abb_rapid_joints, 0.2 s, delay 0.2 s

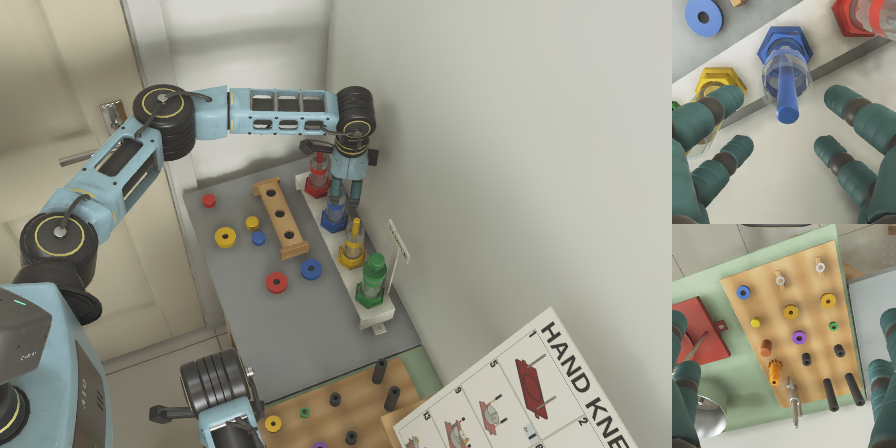R joints 92 13 -82 119 96 -97 17, 284 29 282, 0 0 -100, 0 100 0, 112, tips 19 -66 131, 19 66 131, -19 66 131, -19 -66 131. L joints 74 68 -78 69 -95 86 78, 502 509 174, 0 0 -100, 22 98 0, 47, tips 19 32 131, 19 -32 131, -19 -29 131, -19 29 132. Torso joints 742. Base. Camera 359 -248 1308, 9 51 -85, 100 -8 5
T_ROB_R: MoveAbsJ [92.1,12.9,-81.6,119.5,96.2,-96.7,17.2], vmax, fine, tool0;
T_ROB_R: g_MoveTo 111.7;
T_ROB_R: Set_thumb [18.6,-65.9,131.2];
T_ROB_R: Set_index [18.6,65.7,131.2];
T_ROB_R: Set_middle [-18.6,65.7,131.2];
T_ROB_R: Set_ring [-18.6,-65.7,131.2];
T_ROB_L: MoveAbsJ [74.2,67.9,-77.5,68.5,-94.9,85.5,77.6], vmax, fine, tool0;
T_ROB_L: g_MoveTo 47.1;
T_ROB_L: Set_thumb [18.9,31.5,131.0];
T_ROB_L: Set_index [18.6,-31.8,131.1];
T_ROB_L: Set_middle [-18.6,-28.5,131.2];
T_ROB_L: Set_ring [-18.6,28.6,131.5];
Set_torso [742.3];
Set_base [0.0,0.0,0.0];

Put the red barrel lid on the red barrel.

T_ROB_R: MoveAbsJ [92.1,12.8,-81.6,119.6,96.2,-96.7,17.3], vmax, fine, tool0;
T_ROB_L: MoveAbsJ [77.4,75.3,-75.0,82.7,-93.8,92.1,91.8], vmax, fine, tool0;
T_ROB_L: g_MoveTo 50.7;
T_ROB_L: Set_thumb [18.9,33.7,130.8];
T_ROB_L: Set_index [18.6,-33.4,130.8];
T_ROB_L: Set_middle [-18.6,-33.1,131.3];
T_ROB_L: Set_ring [-18.6,32.6,131.2];
Set_base [-0.1,-0.1,0.0];
